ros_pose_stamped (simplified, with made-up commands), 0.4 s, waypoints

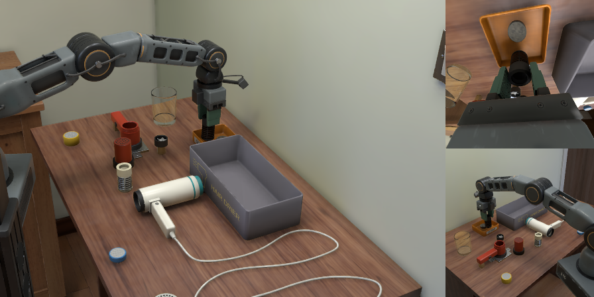R 330 -574 101, -1 0 -100, -91 -42 0, 38. Base. Camera -1198 -422 919, 85 -11 -51, -11 -99 3
pose: {position: {x: 0.3301, y: -0.5736, z: 0.1010}, orientation: {x: 0.841, y: -0.540, z: -0.002, w: 0.001}}
gripper: {position: 0.0375}
base: {forward: 0.0000, left: 0.0000, turn_left: 0.000}

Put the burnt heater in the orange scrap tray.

pose: {position: {x: 0.3296, y: -0.5731, z: 0.0735}, orientation: {x: 0.841, y: -0.540, z: -0.003, w: 0.001}}
gripper: {position: 0.0337}
